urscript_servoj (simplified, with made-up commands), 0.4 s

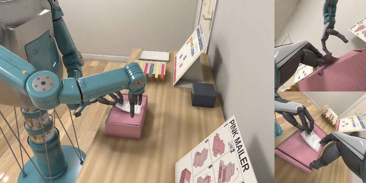R joints 69 20 -64 62 86 -73 -54, 551 -93 921, -1 -11 -99, 5 99 -11, 81, tips 15 -1 125, 21 94 125, 4 94 125. L joints 25 -1 -77 73 99 84 -70, 471 -35 900, 89 5 -46, -44 -20 -88, 0, tips 15 -41 124, 22 -50 126, 5 -54 125. Torso joints 352. Base. Camera 668 -807 1489, -12 82 -56, 99 15 1
right: servoj([1.2051, 0.3502, -1.1215, 1.0816, 1.4946, -1.2675, -0.9510])
right: rq_move(41)
right: set_thumb([0.015, -0.001, 0.125])
right: set_index([0.021, 0.094, 0.125])
right: set_middle([0.004, 0.094, 0.125])
left: servoj([0.4420, -0.0260, -1.3471, 1.2803, 1.7246, 1.4646, -1.2195])
left: rq_move(255)
left: set_thumb([0.015, -0.041, 0.124])
left: set_index([0.022, -0.050, 0.126])
left: set_middle([0.005, -0.054, 0.125])
set_torso([0.352])
set_base([0.000, 0.000, 0.0000])

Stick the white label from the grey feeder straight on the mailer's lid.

right: servoj([1.1717, 0.2792, -1.1296, 0.9758, 1.4746, -1.2212, -1.0134])
right: rq_move(40)
right: set_thumb([0.015, 0.000, 0.125])
right: set_middle([0.004, 0.095, 0.125])
left: servoj([0.4321, -0.0254, -1.3402, 1.2888, 1.7419, 1.4549, -1.2359])
left: set_thumb([0.019, -0.055, 0.119])
left: set_index([0.020, -0.041, 0.122])
left: set_middle([0.005, -0.051, 0.124])
